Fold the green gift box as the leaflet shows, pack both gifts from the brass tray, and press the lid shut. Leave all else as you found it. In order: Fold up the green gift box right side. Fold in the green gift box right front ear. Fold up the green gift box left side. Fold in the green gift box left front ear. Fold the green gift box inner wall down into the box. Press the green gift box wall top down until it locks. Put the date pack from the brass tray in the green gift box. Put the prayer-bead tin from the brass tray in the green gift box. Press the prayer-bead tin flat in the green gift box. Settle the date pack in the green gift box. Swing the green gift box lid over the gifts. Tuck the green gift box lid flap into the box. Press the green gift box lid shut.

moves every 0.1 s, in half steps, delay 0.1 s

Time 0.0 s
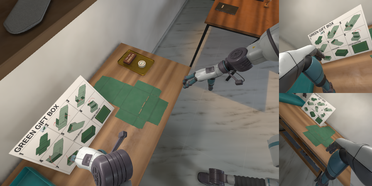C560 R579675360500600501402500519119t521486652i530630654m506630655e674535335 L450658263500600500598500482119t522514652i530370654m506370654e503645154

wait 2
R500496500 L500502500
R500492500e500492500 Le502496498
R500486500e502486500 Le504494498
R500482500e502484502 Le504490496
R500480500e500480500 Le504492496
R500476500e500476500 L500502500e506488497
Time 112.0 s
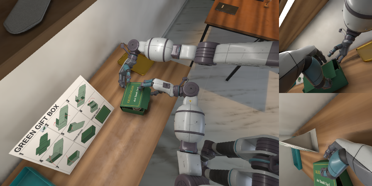C560 R471685376509502400442582496042t521527653i530588654m506590655e585639387 L505685360436576513574565485067t522486653i530399654m505398655e547676235

L461478509496498476500t500498500
L467490507496500480500t500498500
Rm499497499 L473498506497500484500
L478502504497500488500
L480502502497498486500t500499500i500502500m500502500
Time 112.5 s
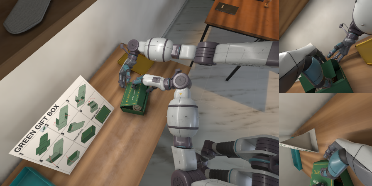C560 R471685376508501400444583496041t522527653i530588654m506589655e584639387 L496680362454589509587546483066t521485653i530399654m505398655e543673240

L484506503494498475500t500497500m500501500
L488512503493500465500t500494500i500504500m500502500e496492526
L494516501491500461500e497492528
L496514500493500463500t500494500i500504500m500503500e500494526
L500508500496500478500i500503500m500504500
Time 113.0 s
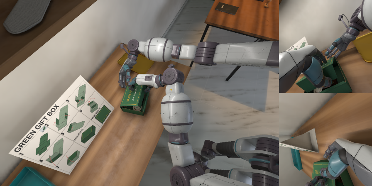C560 R471685376508501400444583496040t522527653i530588654m506588654e585639387 L494683362476597504595524482061t521482654i530402654m505400655e543672245

Lt500494499i500503500
Rm500499500 L502502500500500498500t500493499i500503500m501504500
R500498502 Lt501492499i500503500m501505499
hold
Rm501500500 Lt500495500
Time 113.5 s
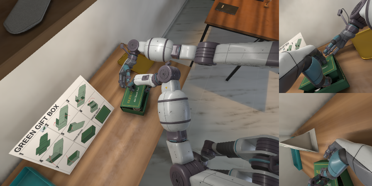C560 R471685376508501400444583496040t522527653i530588654m506587654e585639387 L494683362486599503597514481057t521480653i530405655m505400655e543671247

Rm500501500 Lt500497500i500501500m500504500
R500500500 Lt500498500m500503500
L514502497500504502500t500498500i500499500
L539500491502508504500t500499500
L549506488503508512500
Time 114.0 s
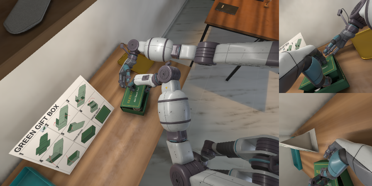C560 R471685376508501400444583496040t522527653i530588654m506588654e585639387 L495683362485599503597515481056t521480653i530406655m506402654e543672247

L543512490506504521500t500503500i500498500m500500501
L527520494506502527500i500498500m500499500
L512518499506500523500e502506474
L502510500503500512500e497500488
L498504500
